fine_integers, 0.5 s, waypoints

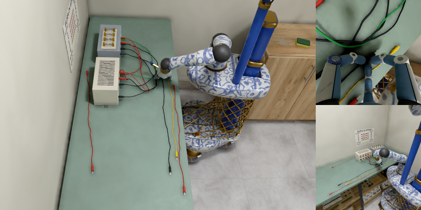R 386 86 11, 5 -53 -85, -81 -51 27, 15, tips 0 -16 131, 13 7 132, -13 8 132. Base. Camera 438 1528 1397, -2 -65 -76, -100 -6 7
38590,8559,1078,23540,-11945,3991,1484,0,-1607,13149,1303,749,13152,-1304,772,13157,0,0,0

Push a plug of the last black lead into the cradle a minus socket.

38574,8322,229,23570,-11961,4014,939,0,-1106,13226,1360,828,13266,-879,525,13233,6,-2,-1
